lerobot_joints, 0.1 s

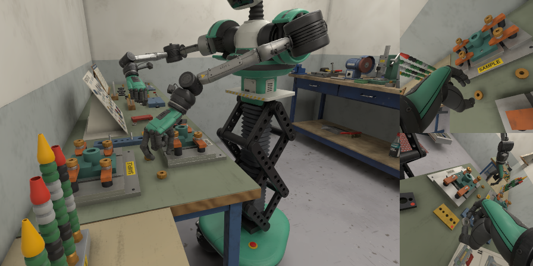R joints 69 57 -73 87 111 -71 -68, 480 -219 130, 1 -1 -100, 0 100 -1, 10, tips 18 29 106, 18 64 108, 6 45 62, -10 42 56, -22 42 51. L joints 95 46 -115 90 57 -43 61, 588 213 84, 0 0 -100, -100 4 0, 38, tips 15 -20 124, 24 -73 125, 6 -73 125, -10 -40 66, -22 -39 59. Torso joints 345. Base. Camera 846 840 381, -51 -79 -33, -84 54 -1
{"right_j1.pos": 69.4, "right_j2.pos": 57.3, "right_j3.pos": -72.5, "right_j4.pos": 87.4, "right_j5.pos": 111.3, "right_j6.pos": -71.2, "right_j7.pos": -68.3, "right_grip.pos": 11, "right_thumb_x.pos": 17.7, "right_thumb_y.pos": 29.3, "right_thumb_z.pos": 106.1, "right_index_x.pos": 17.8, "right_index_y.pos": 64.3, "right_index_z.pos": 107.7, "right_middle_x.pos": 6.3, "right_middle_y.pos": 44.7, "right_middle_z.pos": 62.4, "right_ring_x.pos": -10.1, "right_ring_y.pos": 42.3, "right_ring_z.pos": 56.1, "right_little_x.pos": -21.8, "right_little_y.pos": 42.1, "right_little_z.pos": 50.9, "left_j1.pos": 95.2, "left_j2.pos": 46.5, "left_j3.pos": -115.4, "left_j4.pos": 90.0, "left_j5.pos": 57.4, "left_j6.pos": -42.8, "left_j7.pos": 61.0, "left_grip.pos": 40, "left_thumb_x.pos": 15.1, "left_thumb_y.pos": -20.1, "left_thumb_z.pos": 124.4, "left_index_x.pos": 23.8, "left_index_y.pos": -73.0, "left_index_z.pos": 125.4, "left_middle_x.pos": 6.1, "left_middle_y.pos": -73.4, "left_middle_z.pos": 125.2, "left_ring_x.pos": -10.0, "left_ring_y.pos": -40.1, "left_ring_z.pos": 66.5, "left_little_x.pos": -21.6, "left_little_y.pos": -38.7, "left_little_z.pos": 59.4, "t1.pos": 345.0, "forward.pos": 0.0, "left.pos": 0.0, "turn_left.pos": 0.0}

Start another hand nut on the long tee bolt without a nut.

{"right_j1.pos": 70.1, "right_j2.pos": 56.4, "right_j3.pos": -74.8, "right_j4.pos": 95.3, "right_j5.pos": 106.5, "right_j6.pos": -63.3, "right_j7.pos": -53.9, "right_grip.pos": 0, "right_thumb_x.pos": 18.2, "right_thumb_y.pos": 33.3, "right_thumb_z.pos": 104.7, "right_index_x.pos": 18.8, "right_index_y.pos": 58.3, "right_index_z.pos": 105.4, "right_middle_x.pos": 6.3, "right_middle_y.pos": 44.8, "right_middle_z.pos": 62.3, "right_ring_x.pos": -10.6, "right_ring_y.pos": 41.9, "right_ring_z.pos": 56.6, "right_little_x.pos": -21.2, "right_little_y.pos": 41.2, "right_little_z.pos": 51.5, "left_j1.pos": 93.6, "left_j2.pos": 45.8, "left_j3.pos": -115.9, "left_j4.pos": 88.6, "left_j5.pos": 56.4, "left_j6.pos": -40.7, "left_j7.pos": 60.9, "left_grip.pos": 40, "left_thumb_x.pos": 15.1, "left_thumb_y.pos": -20.0, "left_thumb_z.pos": 124.4, "left_index_x.pos": 23.8, "left_index_y.pos": -72.9, "left_index_z.pos": 125.5, "left_middle_x.pos": 6.2, "left_middle_y.pos": -73.8, "left_middle_z.pos": 125.1, "left_ring_x.pos": -10.1, "left_ring_y.pos": -40.2, "left_ring_z.pos": 66.6, "left_little_x.pos": -21.0, "left_little_y.pos": -39.1, "left_little_z.pos": 59.1, "t1.pos": 343.4, "forward.pos": 0.0, "left.pos": 0.0, "turn_left.pos": 0.0}
